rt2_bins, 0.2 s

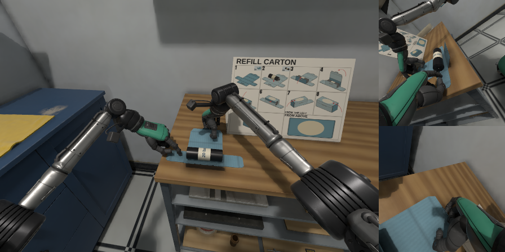R 674 -13 3, -18 -7 -98, 92 34 -20, 27, tips 16 19 106, 16 78 108, 6 43 74, -10 40 66, -22 39 60. L 559 154 3, 2 -9 -100, -16 98 -9, 0, tips 33 -78 95, 29 -111 121, 6 -41 64, -10 -38 59, -22 -37 55. Base. Camera 176 9 427, 79 9 -61, 10 -99 -2

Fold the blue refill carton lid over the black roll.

0 125 128 136 128 127 127 188 128 128 128 128 128 128 128 128 128 128 128 128 128 128 128 128 128 128 128 128 128 255 128 128 128 128 128 128 128 128 128 128 128 128 128 128 128 128 128 128
